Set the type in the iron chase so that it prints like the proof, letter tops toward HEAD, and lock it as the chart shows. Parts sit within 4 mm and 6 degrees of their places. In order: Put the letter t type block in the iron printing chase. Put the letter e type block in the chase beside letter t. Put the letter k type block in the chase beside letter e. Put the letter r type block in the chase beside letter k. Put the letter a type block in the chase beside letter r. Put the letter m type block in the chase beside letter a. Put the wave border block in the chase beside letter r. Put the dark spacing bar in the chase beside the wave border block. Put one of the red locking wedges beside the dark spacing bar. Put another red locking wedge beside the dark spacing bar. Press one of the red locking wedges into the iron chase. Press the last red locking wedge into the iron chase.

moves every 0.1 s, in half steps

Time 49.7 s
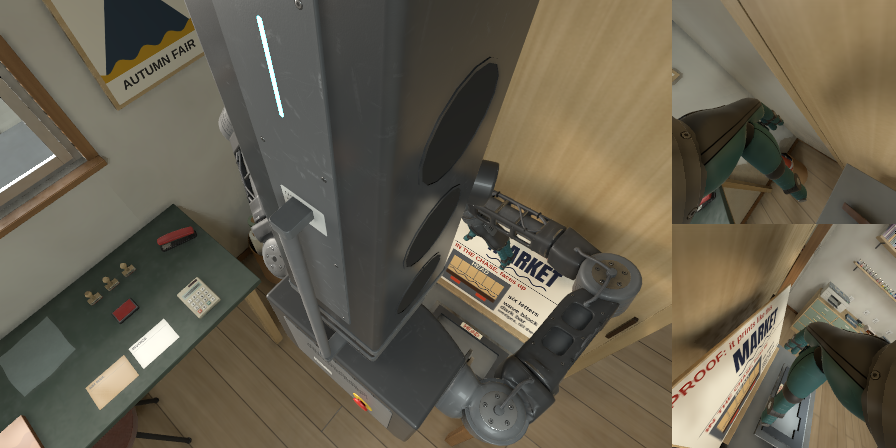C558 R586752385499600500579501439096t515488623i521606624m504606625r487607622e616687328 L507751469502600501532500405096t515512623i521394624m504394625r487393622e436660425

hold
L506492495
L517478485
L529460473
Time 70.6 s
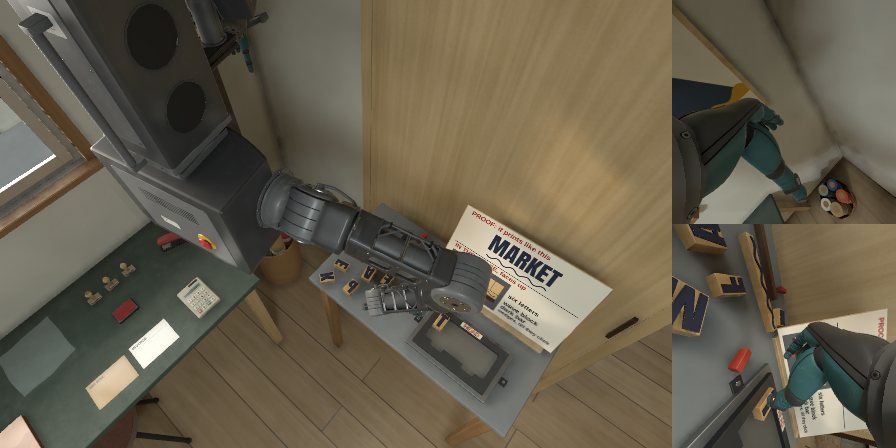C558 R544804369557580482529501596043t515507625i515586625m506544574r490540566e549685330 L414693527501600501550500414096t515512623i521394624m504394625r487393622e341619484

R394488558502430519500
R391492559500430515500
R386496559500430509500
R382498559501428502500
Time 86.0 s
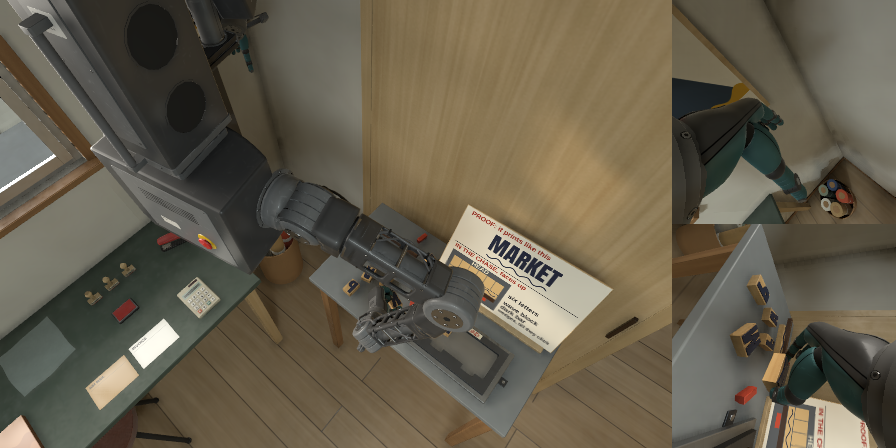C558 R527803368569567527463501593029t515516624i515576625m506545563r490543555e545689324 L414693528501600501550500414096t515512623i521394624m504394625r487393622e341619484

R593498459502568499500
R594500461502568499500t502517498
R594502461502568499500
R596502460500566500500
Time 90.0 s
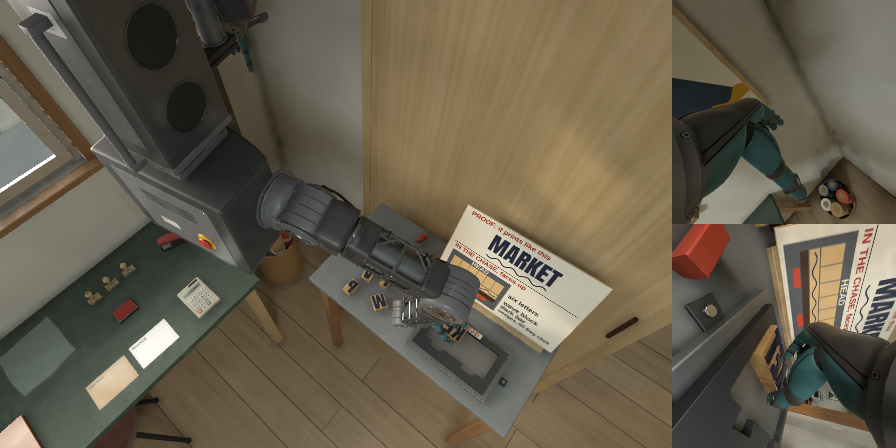C558 R572816347555567450567500574039t516509625i515583625m506544574r490540566e545696330 L414693528501600501550500414096t515512623i521394624m504394625r487393622e341619484

R500482500
R497466503t500504500i500495500
R478456515501502502500
R453458531504506505500t500504500i500495500
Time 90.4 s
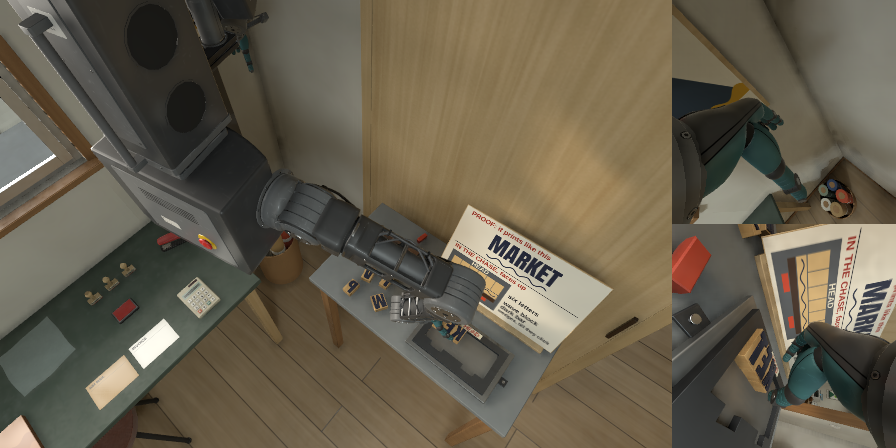C558 R569810349554568450568500573034t516513625i515579625m506544574r490540566e546692328 L414693527501600501550500414096t515512623i521394624m504394625r487393622e341619484

R426464554507510506500t500504500
R412472572508514507500t500501500i500498500
R410480592509516509500t500507499i500492499m500500499r500500499
R422484602510516511500t500502500i500497500m500499500r499500500e501536535
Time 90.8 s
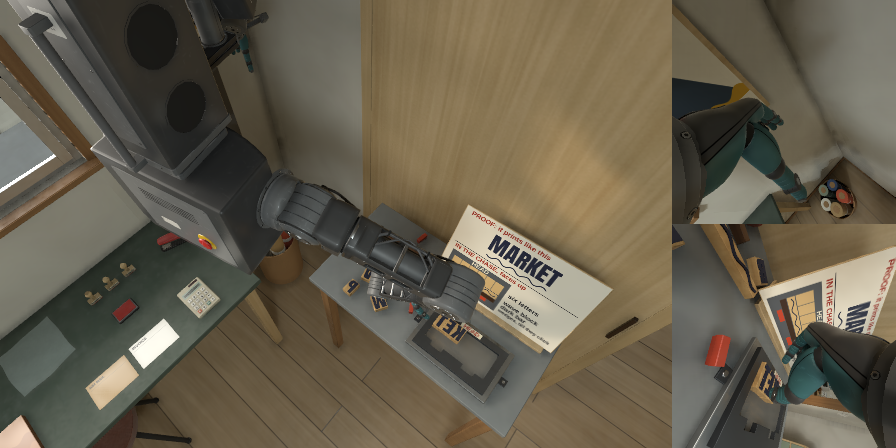C558 R552804364545574450575500566026t516518624i515573625m506544574r490540565e546693329 L414693527501600501550500414096t515512623i521394624m504394625r487393622e341619484

R443486615511518510500i500502500m500500501r500500501e501540546
R464490622511518510500t499498500m500500501r500500501e499544551
R491496628513518509500e498542554
R513500628513518509500e498538558
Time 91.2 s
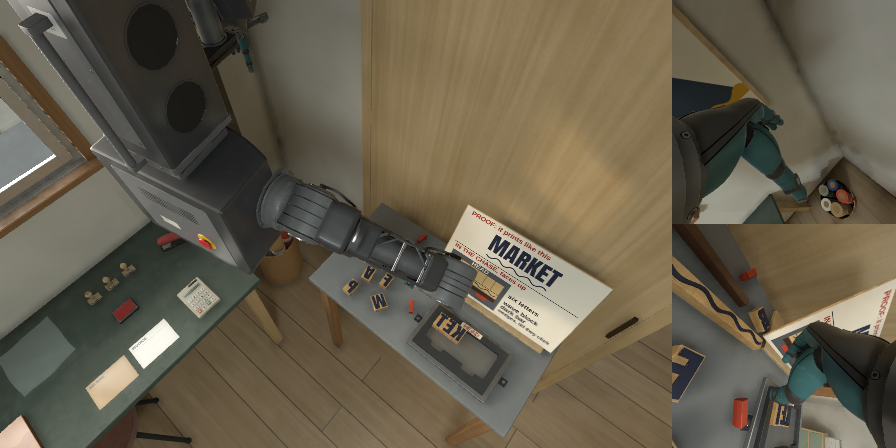C558 R545803389533581451583500556029t515516624i515577625m506543574r490540566e546701339 L414693527501600501550500414096t515512623i521394624m504394625r487393622e341619484

R536506625513516509500e499532560
R548510619512514508500e497530561
R554514598509512505500
R551516576509510505500
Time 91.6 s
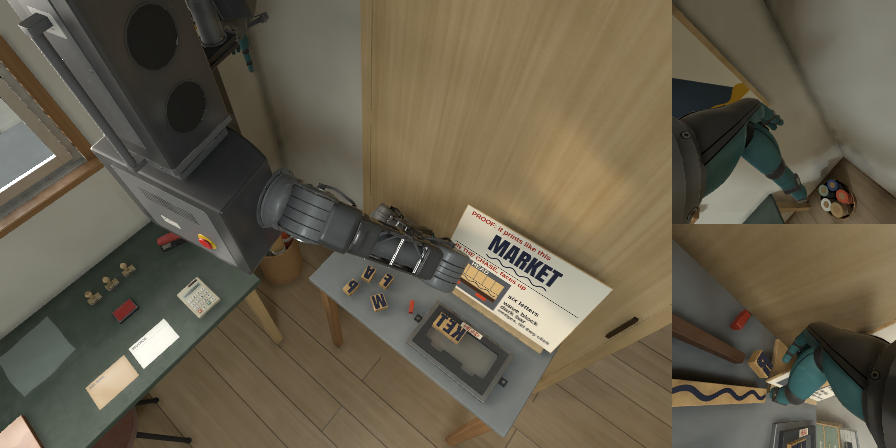C558 R554805412524585454588501548029t515516624i515577625m506543574r490540566e545708351 L414693528501600501550500414096t515512623i521394624m504394625r487393622e341619484

R539522546
R527520525504504500500
R511514510
R505506502
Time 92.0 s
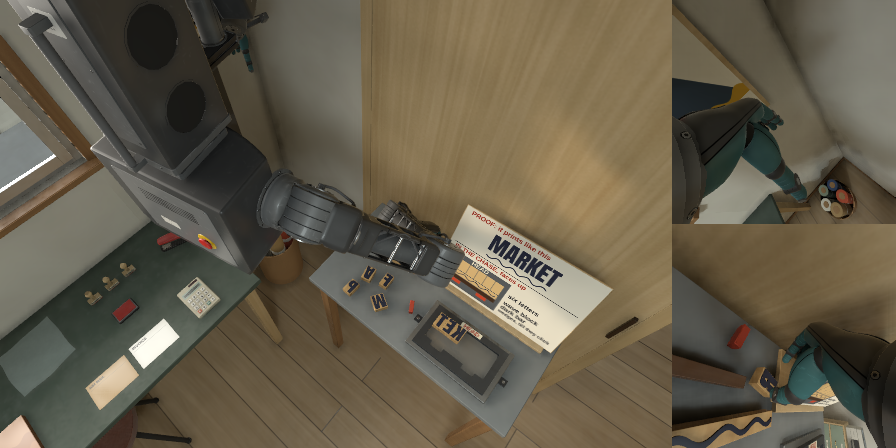C558 R559809417522587456589500545029t515516624i515577625m506543574r490540566e544710356 L414693528501600501550500414096t515512623i521394624m504394625r487393622e341619484

hold
hold
hold
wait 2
R503520492
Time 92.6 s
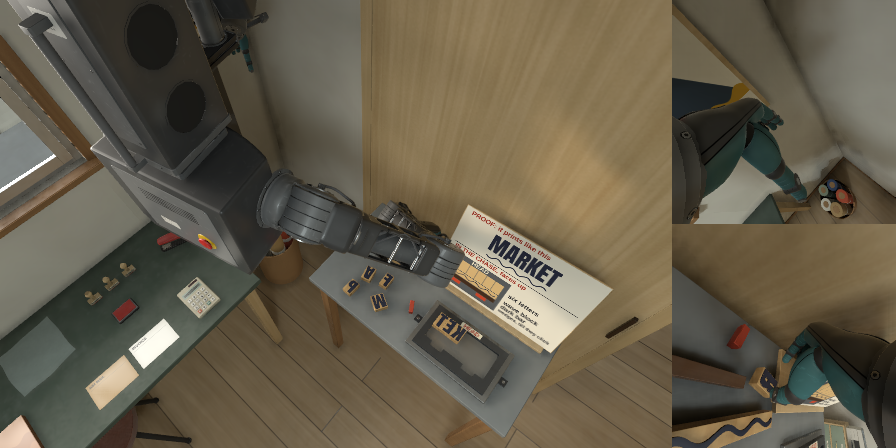C558 R559809417522587456589500546029t515516624i515577625m506543574r490540566e544710356 L414693528501600501550500414096t515512623i521394624m504394625r487393622e341619484

R506540484499498503500
R506548480
R509542482t500506500i500495500
R507534486t500513500i500488500
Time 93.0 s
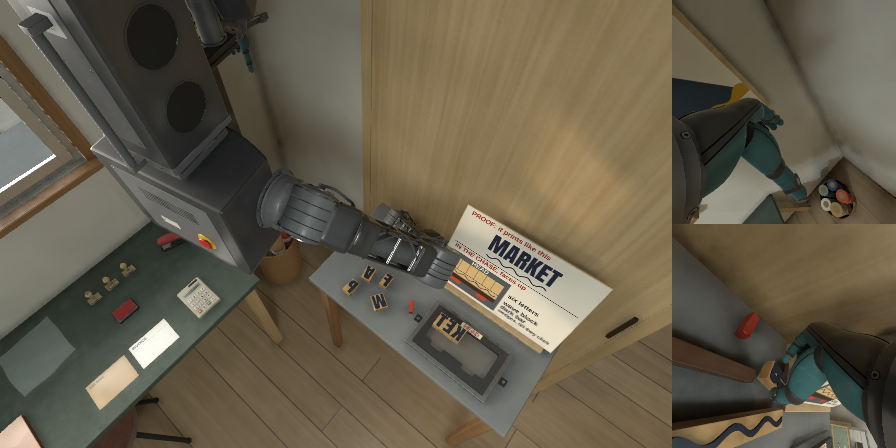C558 R560817414522587455589501546027t515517624i515576625m506543574r490540566e542713356 L414693528501600501550500414096t515512623i521394624m504394625r487393622e341619484

R503524492i500488500
R502512495t500504499i500496499m500500499r500500499
R501504497t501508498i501492498m500500497r500500497
Rt502515496i502486496
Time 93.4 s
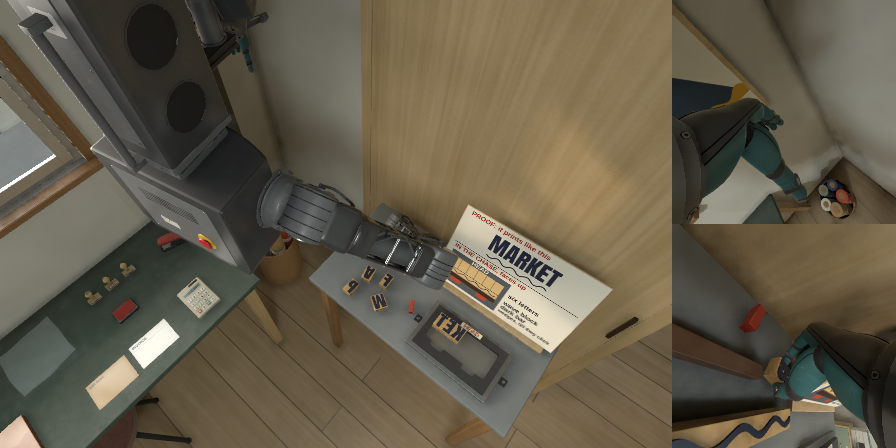C558 R561820412522587456589501546017t515525624i515569625m506544573r490540565e541715356 L414693528501600501550500414096t515512623i521394624m504394625r487393622e341619484

Rt502516496i502485496m500500497r500500497
Rt502517496i502484496m500500497r500500497
Rm500500497r500500497
Rm500500497r500500497
Rm500500497r500501497
hold
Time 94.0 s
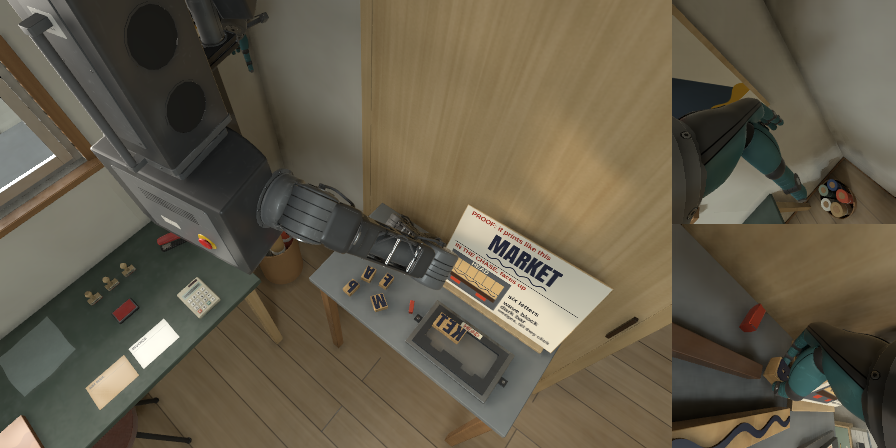C558 R561820412522587456589501546015t515526624i515568625m506544567r490541559e541715356 L414693528501600501550500414096t515512623i521394624m504394625r487393622e341619484

Rm500500497r500501498
R498498501
R494488507m500501497r500501498
R491474513e511488504
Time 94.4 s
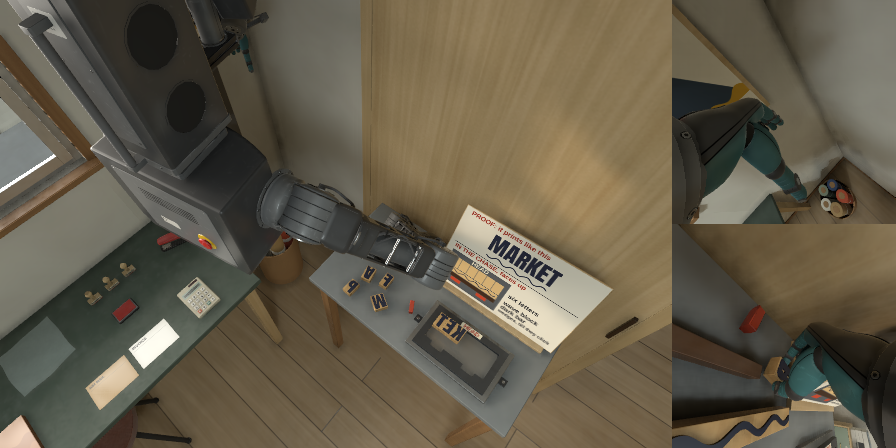C558 R560819413522587456589501546015t515526624i515569625m506544564r490542557e541714356 L414693527501600501550500414096t515512623i521394624m504394625r487393622e341619484

R480462514
R469456504
R452454474498502501500
R450452439500508500500
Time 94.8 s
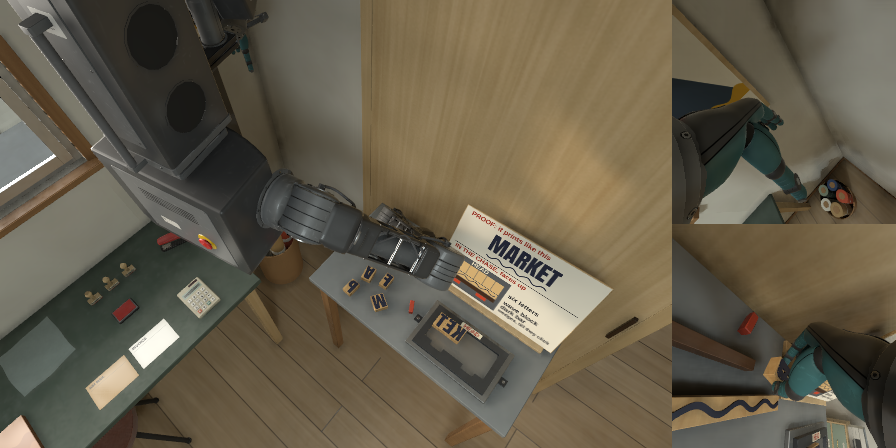C558 R553810411521587455589501545016t515526624i515569625m506545563r490542556e544711354 L414693528501600501550500414096t515512623i521394624m504394625r487393622e341619483

R462460403500522500500
R480470381500536500500
R506480370498548501500e512452444
R526486367498556501500
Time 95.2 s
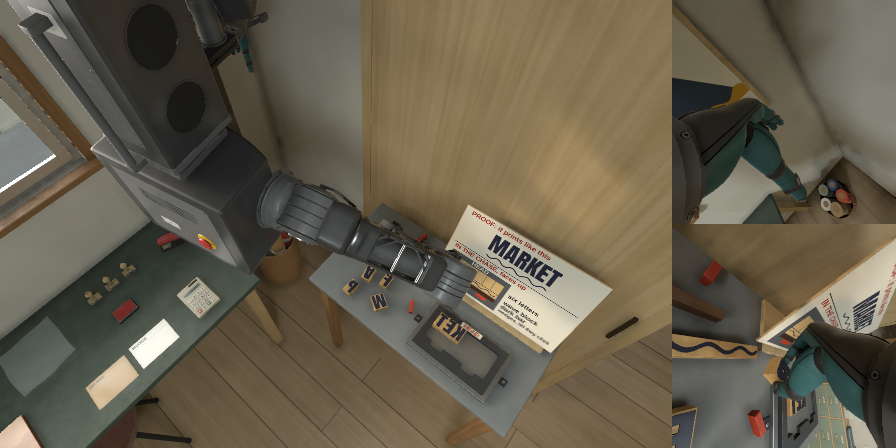C558 R550804386509587451598502520016t515526624i515569625m506545563r490542556e546703341 L414693528501600501550500414096t515512623i521394624m504394625r487393622e341619483

R549490372500560500500
R558496374500562500500
R572496379500562500500
R580498383498560501500
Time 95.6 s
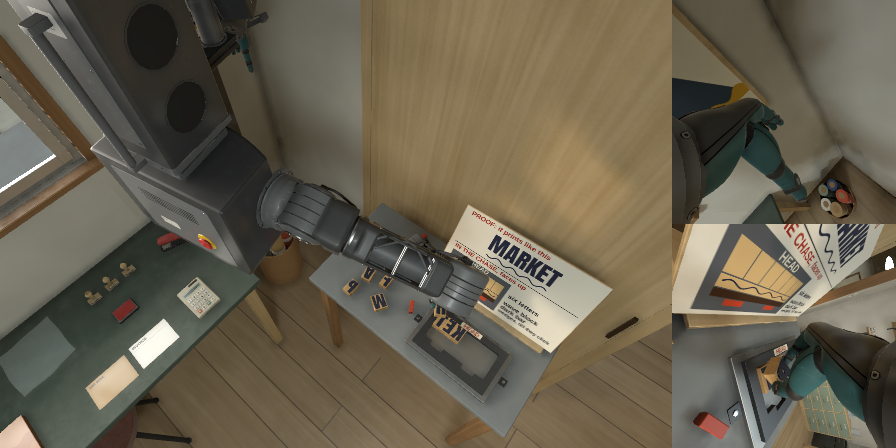C558 R562803361487587452597501477016t515526624i515569625m506545563r490542556e548691332 L414693528501600501550500414096t515512623i521394624m504394625r487393622e341619484

R587502387498560501500
R588506395500558500500
R582510411500550500500
R570514432500540500500
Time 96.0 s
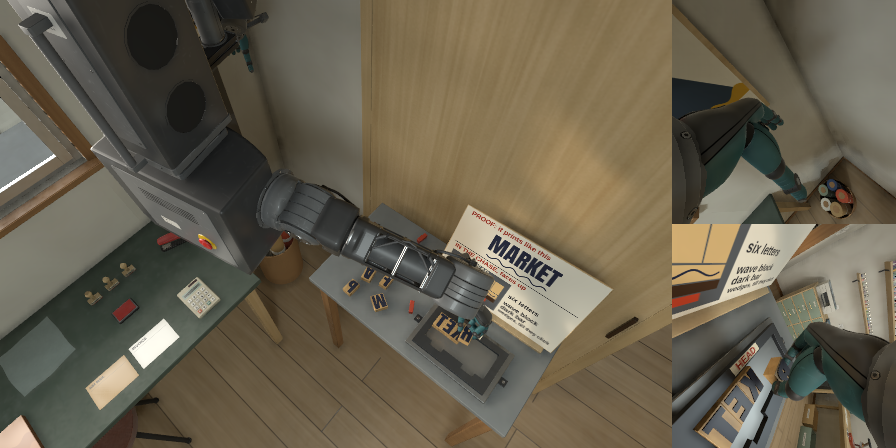C558 R579805341470587460581502442016t515526624i515569625m506545563r490542556e548686329 L414693527501600501550500414096t515512623i521394624m504394625r487393622e341619484

R548522456500526500500
R529524473499514498500
R515518489
hold
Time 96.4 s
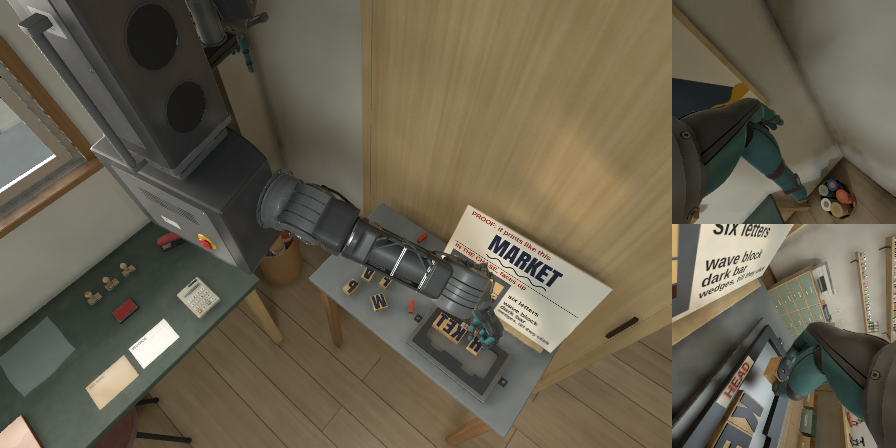C558 R585809337466587463575501434016t515526624i515569625m506545563r490542556e547691331 L414693528501600501550500414096t515512623i521394624m504394625r487393622e341619484

hold
hold
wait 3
R500504504500502500500t500516496r500501500
R499508507503502501500
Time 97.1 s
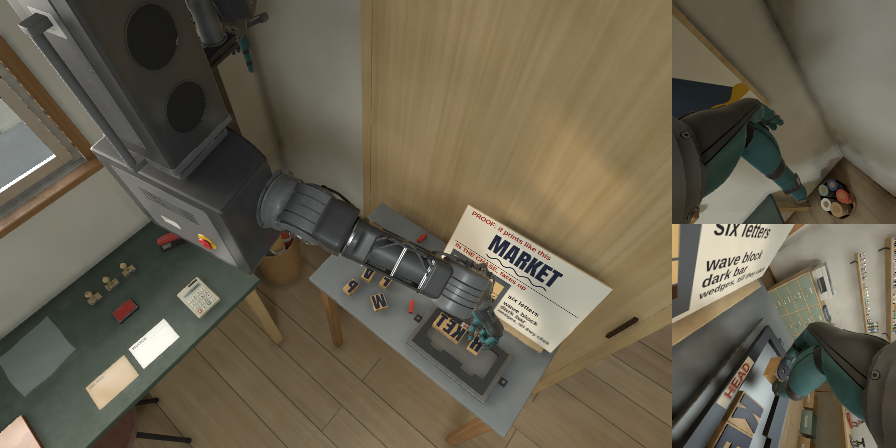C558 R585809337467587463575501434016t515526624i515569625m506545563r490542556e547691331 L414693527501600501550500414096t515512623i521394624m504394625r487393622e341619484

R499518507
R501524502
R501528502
R501526502
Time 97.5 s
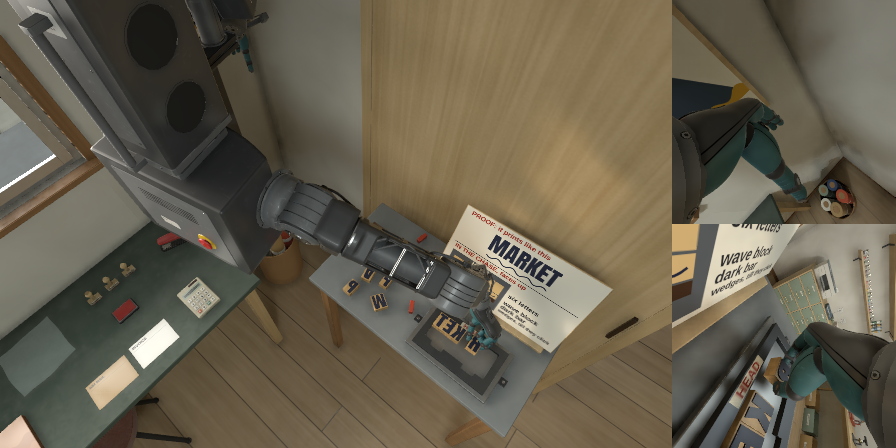C558 R584813338466587464575502434016t514526624i515569625m506545563r490543556e547695333 L414693528501600501550500414096t515512623i521394624m504394625r487393622e341619484

R503520501
R503516503
R503510501e501506513
R501506502t502512497i502487497
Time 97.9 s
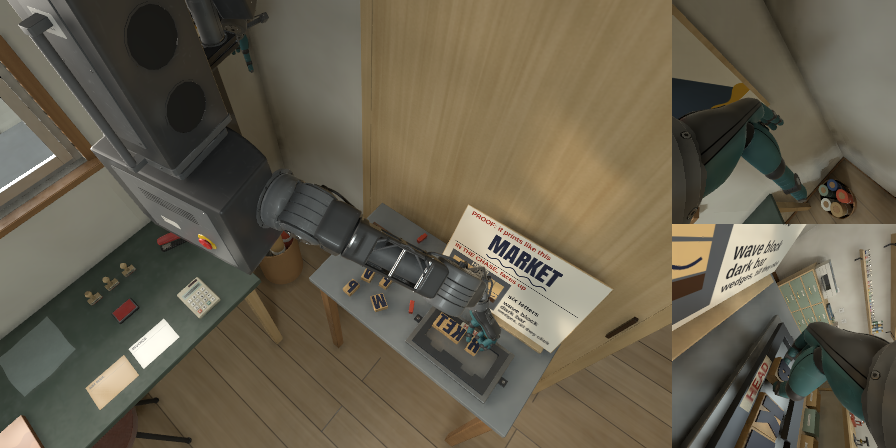C558 R585817338466587464575502434016t514526624i515569625m506545563r490543556e546698335 L414693528501600501550500414096t515512623i521394624m504394625r487393622e341619484

Rt501504499i501496499
Rt500499500i500501500
Rt500497500i500503500
Rt500495500i500504500
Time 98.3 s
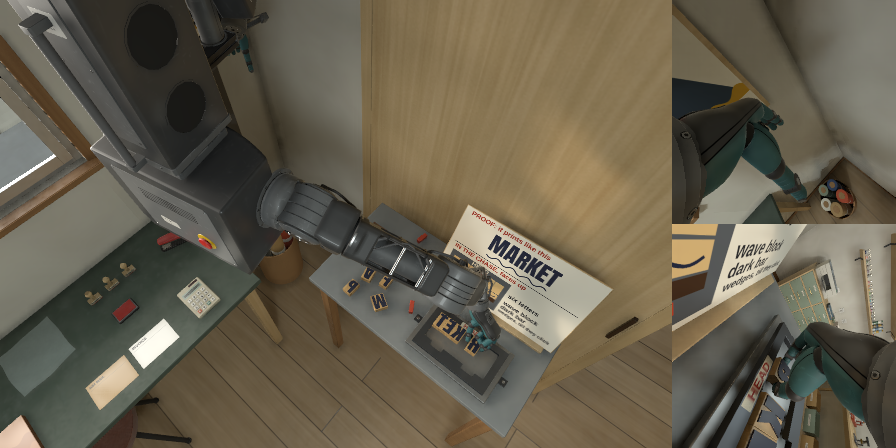C558 R585817338466587464575502434019t514524624i515571625m506545563r490543556e546698336 L414693528501600501550500414096t515512623i521394624m504394625r487393622e341618484

hold
Rm500499503r500499502
Rm500500506r500499505
Rt501499500m500500506r500499505
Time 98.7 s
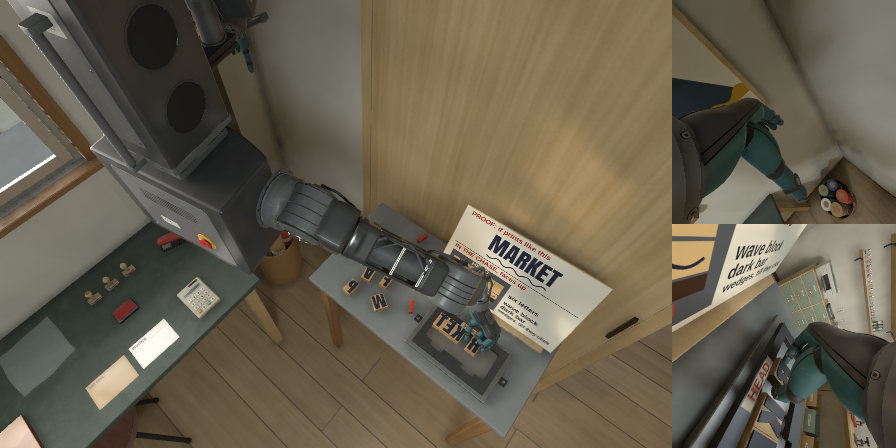C558 R585817339466587464575502434024t514520624i516574625m506544566r490542558e546698336 L414693528501600501550500414096t515512623i521394624m504394625r487393622e341618484

Rm500500506r500499506
Rm500499505r500499505
Rr500499504
Rm500500502r500499502
